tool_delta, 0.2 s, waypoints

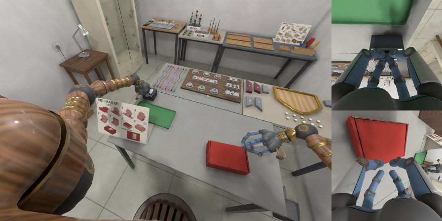R 515 772 353, -63 77 9, -36 -40 84, 29, tips 0 -24 179, 24 0 179, 0 25 179, -24 0 179. L -184 823 916, 17 87 47, -88 35 -33, 10, tips 0 22 179, 18 -1 178, 2 -8 180, -7 4 180. Base. Camera 932, 0 77 64, 100 0 0

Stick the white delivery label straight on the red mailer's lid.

R500500501500499500500t500500500i500500500m500500500r500500500 L494494493499501500490t500493496i492501496m498513492r513496492 B500500500
